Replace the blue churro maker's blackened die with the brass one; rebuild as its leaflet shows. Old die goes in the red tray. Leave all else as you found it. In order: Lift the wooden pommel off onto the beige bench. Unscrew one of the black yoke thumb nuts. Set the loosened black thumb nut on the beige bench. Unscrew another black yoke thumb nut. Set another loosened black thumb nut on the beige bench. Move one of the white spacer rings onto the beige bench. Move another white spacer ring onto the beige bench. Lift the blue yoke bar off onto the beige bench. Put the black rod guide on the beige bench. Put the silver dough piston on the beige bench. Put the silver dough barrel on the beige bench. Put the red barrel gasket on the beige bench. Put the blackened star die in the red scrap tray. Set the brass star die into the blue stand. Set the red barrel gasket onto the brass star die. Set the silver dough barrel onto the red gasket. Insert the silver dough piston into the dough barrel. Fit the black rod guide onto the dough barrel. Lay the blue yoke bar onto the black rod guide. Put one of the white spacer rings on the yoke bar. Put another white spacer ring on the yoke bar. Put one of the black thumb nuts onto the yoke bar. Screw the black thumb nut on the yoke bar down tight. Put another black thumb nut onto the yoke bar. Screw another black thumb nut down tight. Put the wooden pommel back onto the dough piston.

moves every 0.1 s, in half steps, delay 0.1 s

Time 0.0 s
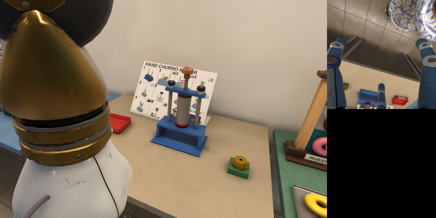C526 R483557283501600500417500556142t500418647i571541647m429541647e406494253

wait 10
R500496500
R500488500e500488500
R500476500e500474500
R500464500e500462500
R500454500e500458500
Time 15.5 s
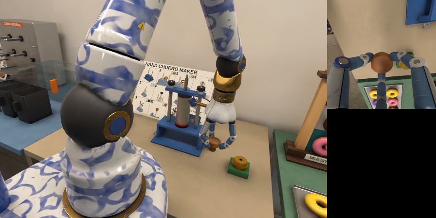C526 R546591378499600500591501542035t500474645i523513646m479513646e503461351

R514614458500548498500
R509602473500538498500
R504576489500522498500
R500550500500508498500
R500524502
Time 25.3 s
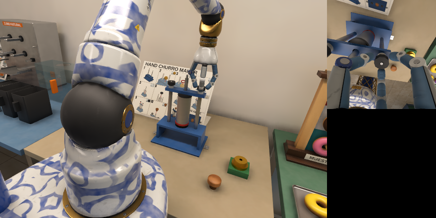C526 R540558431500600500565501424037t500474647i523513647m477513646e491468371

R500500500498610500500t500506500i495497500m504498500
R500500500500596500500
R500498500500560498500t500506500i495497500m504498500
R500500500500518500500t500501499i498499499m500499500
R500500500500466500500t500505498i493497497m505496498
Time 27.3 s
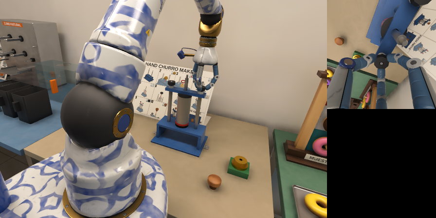C526 R540558431500600500538500592025t500480646i517511646m481510646e500467365

R500498500500380502500
R500498500500380500500
R498498500500380500500
R498498500500380502500
R500498500500378502500
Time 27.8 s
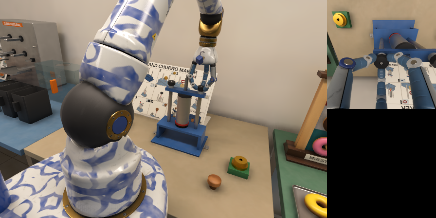C526 R540558430500600500434500575025t500480646i518510646m481510646e505467362

R500498500500378500500
R500498500500380500500
R500498500500382502500t500508497i491492496m509495496
R500498500500390502500t500503499i497497499m503498499
R500498500500404500500t500499500i500501500m499500500
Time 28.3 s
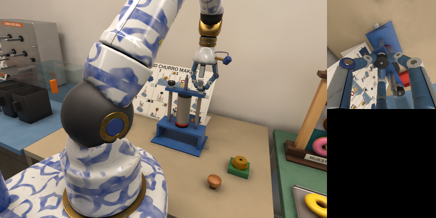C526 R540558431500600500404500473025t500480646i518510646m482511646e511469359

R500498500500442500500t500499500i501501500m499501500
Rt500498500m499501500
Rt500498500i502500500m498501500
Rt500497500i503500499m497502500
R500500500500500500500
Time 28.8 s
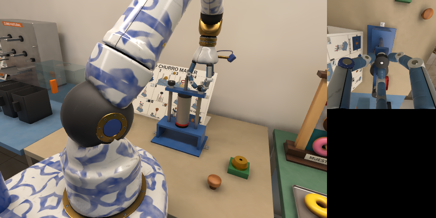C526 R540558431500600500425500433030t500477647i520512647m480512646e513469358

hold
R498500500500522500500
R498500500500560500500
R500500500500592500500
R500500500500610498500
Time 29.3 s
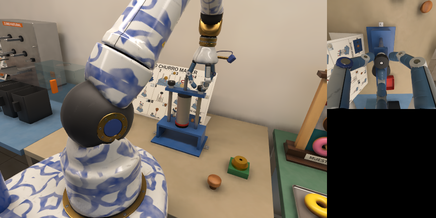C526 R540558430500600500414500450035t500475647i523512646m478513646e512469359

R500498500500618498500t500499500
R500498500500620500500i500501500
R500500500500620500500t500499500
R500500500500620500500t500499500
R498498500500620500500
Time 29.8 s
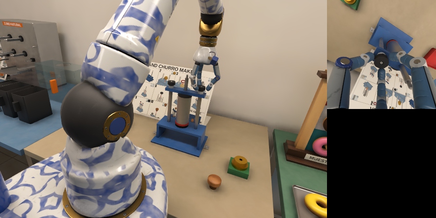C526 R540558431500600500415500552036t500474647i523513646m477513646e506468361

R500500500500620500500
R500500500500620500500
R500500500498622500500
R500498500498622500500
R500500500500620498500
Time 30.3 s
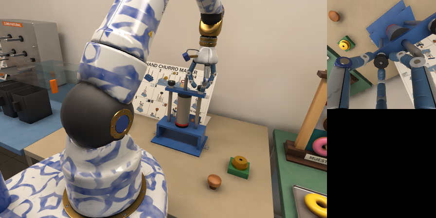C526 R540558431500600500510500599037t500473647i523513646m477513646e501467364

R500500498500620498500
R500498500500620500500
R500500500500620500500
R500500500500620500500
R500500500500620500500
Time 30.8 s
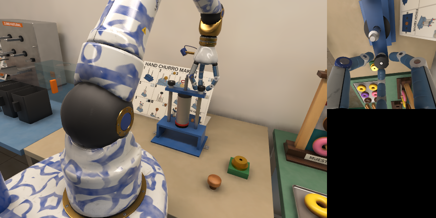C526 R540558431500600500594500534037t500473647i523513646m477513646e496467367

R502500500498620500500
R502500500498620500500
R500500500500620498500
R498498498500620498500
R500498498500620500500
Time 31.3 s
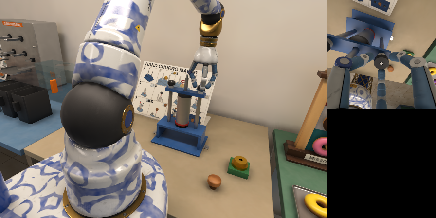C526 R540558431500600500571500430037t500473647i523513646m477513646e491468371

R500500500498616500500t500506500i497498501m503498501
R500502502498606500500
R500500500500578500500t500506500i496498500m504498500
R500498498500540500500t500506500i495497500m505497500
R500500498500492500500t500501500i495497500m505497500
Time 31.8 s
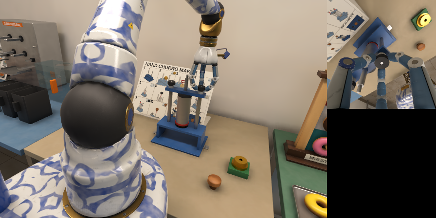C526 R540558431500600500482500402029t500479647i520512647m480512647e486470375

R500500500500442500500t500503499i498499499m502499499
R500500500500406500500t500507497i493496496m507496496
R500500500500388500500t500512495i489492494m512494494
R500500500502382500500t500513494i487490493m515493493
R500498500502380500500m515493493
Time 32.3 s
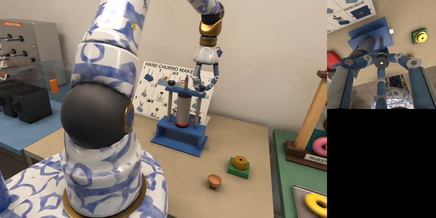C526 R540558431500600500536500407026t500480647i518512647m481510647e489469373

R500498500500380500500
R500498500500380500500
R500498500500380500500
R500498500502380502500
R500498500500380502500
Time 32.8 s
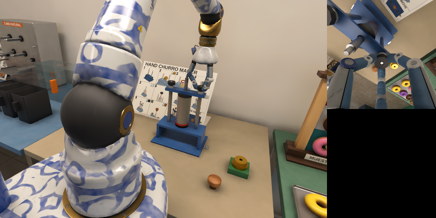C526 R540558431501600500600499492025t500481647i518512647m481511647e494467369

R500498500500378500500
R500498502500378500500
R500498502500380502500i488489493
R500498502500380502500
R500498500502380502500
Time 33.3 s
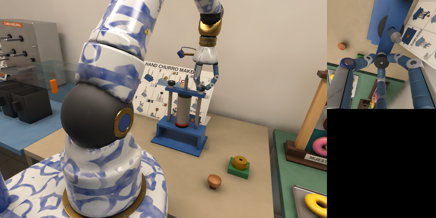C526 R540558430500600500550500586025t500480647i517511646m481510647e499467365

R498498500502380502500
R498498500500380500500
R498498500500378500500
R498498500500378500500
R500498500500380500500
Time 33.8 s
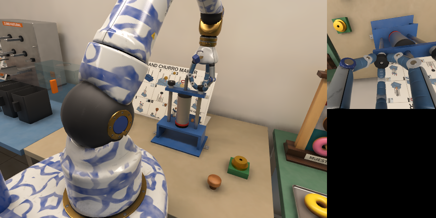C526 R540558430500600501444500583025t500480647i518511646m481510647e504467362

R498498500500380502500
R498498500500380502500
R500498500500380500500i489489493m514494493e527508487
R500498500500384500500t500506498i494495497m507497497
R500498500500394500500t500499500i499500500m499500500
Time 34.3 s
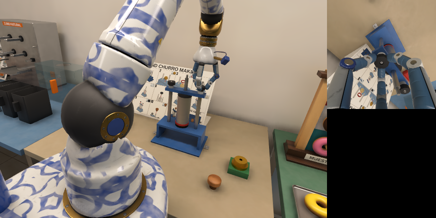C526 R540558431500600500401500486025t500480647i518510646m482510646e510468359

R500500500500444500500i500501500
R500500500500522500500t500498500i501500500m498500500
R500500500500582500500t500498500i502500500m499501500
R498500500500610500500t500497500i502501500m498501500
R498500500500620500500t500495500i504502500m497502500
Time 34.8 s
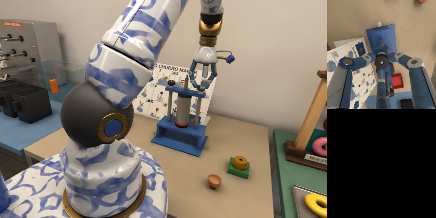C526 R540558431500600500405500468030t500477647i520512647m480511647e511469359

R500498500500622500500t500496499
R500498500500622500500i502501500
R500498498500620498500t500500499
R500500498500620500500t500501500
R500500500500620500500
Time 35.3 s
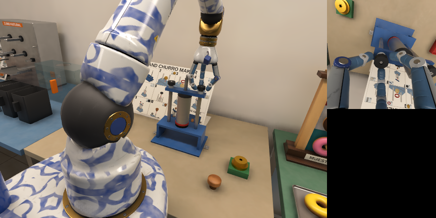C526 R540558431500600501430499572038t500472646i524513647m477513647e505467361

R500500502498620500500
R500500500498620500500
R500500500500620500500
R500498500500620498500
R500498500500620498500
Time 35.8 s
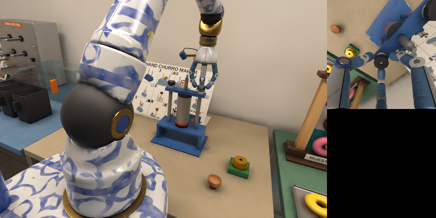C526 R540558431500600500534500594037t500473647i523513647m477513647e500467365

R500500500500620500500
R500500500500620500500
R500500500500620500500
R500500500500620500500
R500500498500620500500
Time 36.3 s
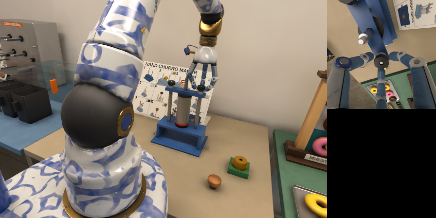C526 R540558431500600500599500510037t500473647i523513647m477513647e495467368

R500500500498620500500
R500500500498622500500
R500500500498622498500
R500498498500620498500
R500498500500614500500t500505500i495497500m505498500
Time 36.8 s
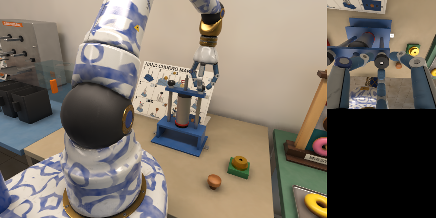C526 R540558431500600500552500415037t500473647i523513647m477513647e490469371

R502500500500604500500
R502502500498578500500t500505500i495497500m505498500
R500500500498538500500t500505500i494497499m505497500
Rt500502500i499500499m500499499
R500500500t500504498i493497497m505495497
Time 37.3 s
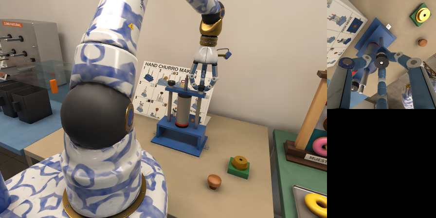C526 R540558431500600500476500403028t500479647i519511647m481512647e487470374

Rt500507497i489494495m510492495
R500500500500478500500t500507497i489494495m510492495
R500498500502440500500
R500498500502408500500t500507497
R500498500500390500500i490492495m511494495
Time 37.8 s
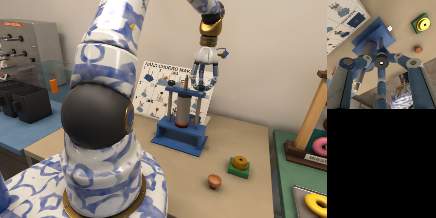C526 R540558431500600500505500400026t500479646i517511647m481511647e488470374

R498498500500382500500t500509496i489492494m512494494
R498498500502378500500t500510496i488491494m514493494
R498498500502378500500t500510495i487491493m514492493
R500498500500380500500
R500498500500380500500i487490493
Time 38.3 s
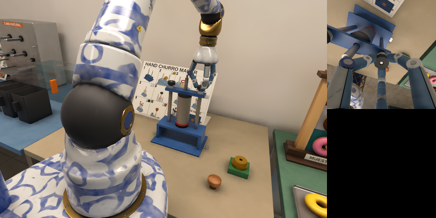C526 R540558431500600500592500460025t500480646i517511647m482511646e492468369

R498498500500380502500i488490493
R498498500500380502500
R498498500500380502500
R498498500502380500500
R500498500502378500500
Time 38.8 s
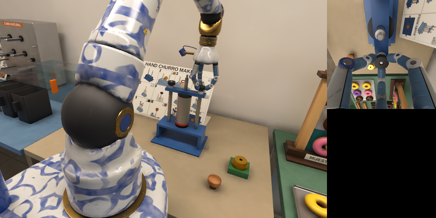C526 R540558431500600500576500565025t500480646i517510646m482511646e497467366

R500498500500378502500
R500498500500380502500
R500498500500380500500
R500498498500380500500
R500498500500380500500
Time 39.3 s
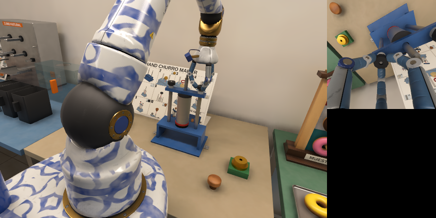C526 R540558431500600501475500597025t500479646i517510646m482510646e502467363

R500498500500380502500
R500498500500378502500
R500498500500380500500
R500498500500380500500
R500498500500380500500
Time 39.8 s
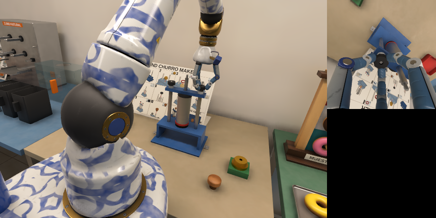C526 R540558431500600500402500519025t500479646i518510646m482511646e508468360

R502498500500384502500t500506498i494495497m506497497
R500498500500394502500t500499500i499500500m500499500
R500498500500444500500i501500500m499500500
R500498500500524500500t500498500i501500500m499500500
R500500502500582500500t500498500i502500500m499501500
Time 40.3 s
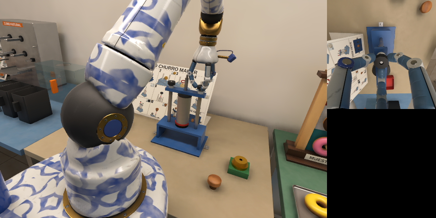C526 R540557430500600500416500446028t500478646i519511647m481511647e513469358

R500500500500610498500t500497500i502501500m498501500
R500500498500618498500i502502499m498501500
R500500500500620500500t500499500i501501499
R500500500500620500500i502501500m498501500
R500498500500620500500t500499500
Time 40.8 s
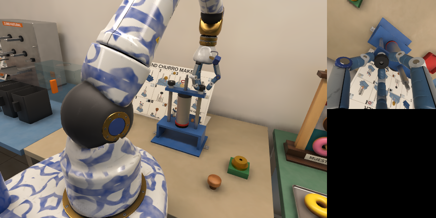C526 R540558431499600500410499544034t500474646i522512646m479513647e508468361

R498498500500622500500i501501500
R500500500500622500500
R500500500500620500500m499500500
R500500500498620498500
R500500500498620500500
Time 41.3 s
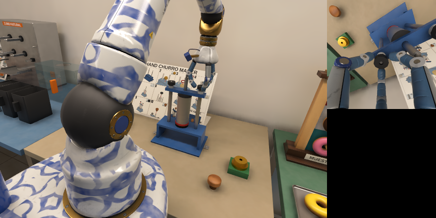C526 R540557431500600501501499600036t500474646i523513646m477513647e502467363

R500500500500620500500
R500498500500620498500
R500498500500620498500
R500500500500620500500
R500500500500620500500
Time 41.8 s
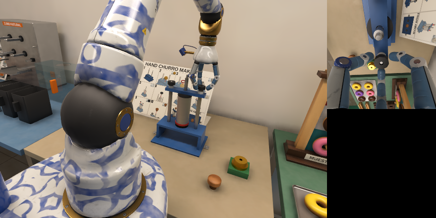C526 R540557431500600500591500542037t500474646i523513646m477513647e497467366

R500500500500620500500
R500500498500620500500
R502500498498620500500
R500500500498620500500
R500500500500620498500
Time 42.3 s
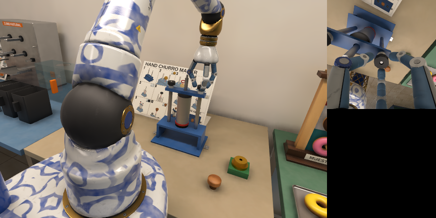C526 R540558431500600500577500437037t500474646i523513646m477513647e492468370

R500498500500620498500
R500498500500614500500t500505500i496498500m504498500
R500500500498606500500
R500500500498578500500m504498500
R500500500500540500500t500505500i499499500m504497500
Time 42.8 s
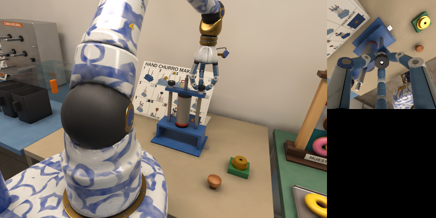C526 R540557431500600500485500401030t500478646i520512646m480512647e487470374

R500500500500492500500i501500500m500499500
R500500498500442500500t500501500i499500500m501499500
R500500498500408500500t500504498i493496497m507496497
R500500500500390500500t500508496i488493495m513494494
R500498500500382500500t500511495i486492494m514492493
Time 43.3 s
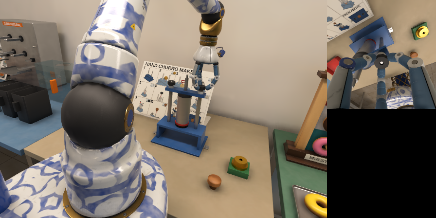C526 R540558431500600500524500403027t500479647i519511646m481510647e488469373

R498498500502380500500i488493494
R498498500502380502500
R500498500500378502500
R500498500500378500500
R500498498502380500500
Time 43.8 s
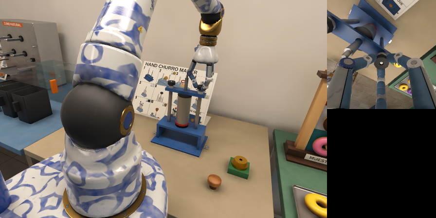C526 R540558431500600500598500479025t500480646i517510646m481510646e493468369

R500498498502380500500
R500498500500380500500
R500498500500380500500
R500498500500380502500
R500498500500380502500
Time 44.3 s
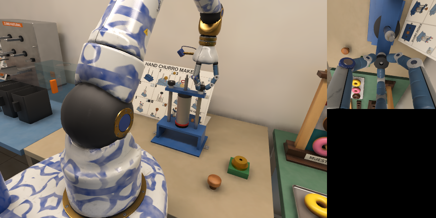C526 R540558431500600500562499579025t500480646i517510646m481510646e498467366

R500498500500380500500
R500498500500378500500t500511495i490493495
R500498500500378502500
R500498500500380502500
R500498500500380502500
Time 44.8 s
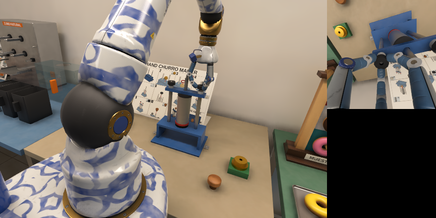C526 R540557430500600500455500590025t500480646i518510646m481510646e503467363

R500500500500380500500
R500500502500380500500
R500500502500380502500
R500498502500380502500
R500496500502384500500m512491494
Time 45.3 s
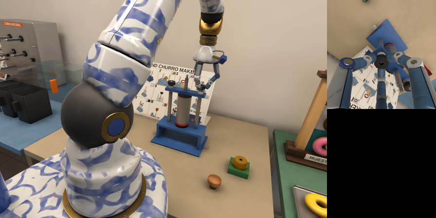C526 R540557431500600500400500499025t500480646i518509646m482510646e509468360

R498494500502394500500
R500496500500424500500
R500498502500464500500
hold
Rt500509496i490496496m509492495
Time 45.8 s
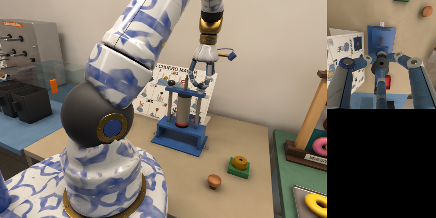C526 R540556431500600500423500436025t500480646i519510646m482510646e512469358

Rt500510495i489495495m511491494
R500486500t500507497i492497497m507493496
R500462500t500509496i491495496m509492495
R495440503500512500500t500510496i490494496m511491495
R486426507498536500500t500508497i494496497m509493496
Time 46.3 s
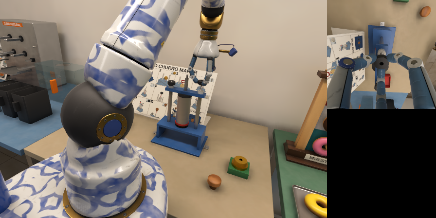C526 R540551431500600501422500437025t500480646i518510646m481510646e512468357

R468430520498564500500i493495497m509493495
R446444536500592500500t500509496i492495496m511492494
R428466547500606500500t500511495i490494495m512491493
R416486555500612500500m513491493
R411508558500612500500
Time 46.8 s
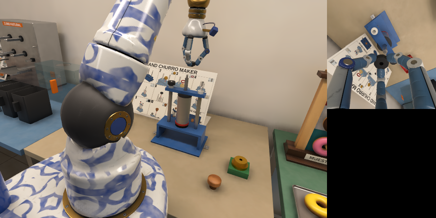C526 R527537439500600500400500507025t500480646i518510646m481509646e503466361

R409528560500612500500
R407548559500612500500
R409570558500610500500
R416588553500604498500
R428604547502594498500
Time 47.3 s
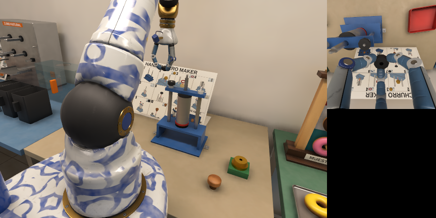C526 R500552456500600499463501593025t500480646i518510646m481509646e490473377

R439616539502582500500
R451624531502570500500
R463630523502558500500
R472632517502548500500
R481636513502540500500
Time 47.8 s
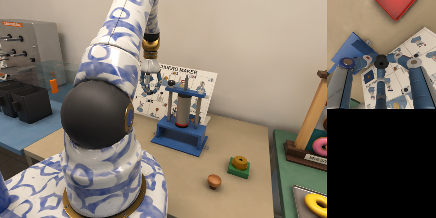C526 R488582464500600499520501598025t500480646i518510646m481509646e484484389

R490638508502534498500
R495630503502524498500
R500616500502514500500
R502592500i491493496
R502564500
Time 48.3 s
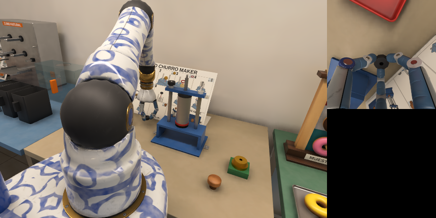C526 R485616466500600499542501591025t500480646i518510646m481509646e481502401

R502536498t500506498i495497498m506496497
R502514498502500500500t500501500i499500500m500499500
R502504498502502500500t500499500i500501500m499500500
Rt500498500i501501500m498501500
Rt500498500i502501500
